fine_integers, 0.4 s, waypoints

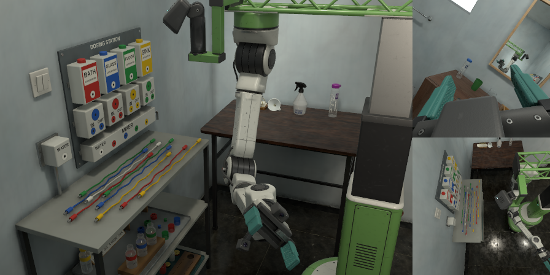R 88 643 326, -38 91 18, 70 15 70, 94. Base. Camera -59 1290 842, 37 -84 -40, -92 -40 -2
8797,64306,32583,-3017,-15713,-16058,9400,0,0,0

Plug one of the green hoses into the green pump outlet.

19538,61480,33367,-4232,-18131,-23064,9400,-1,21,2
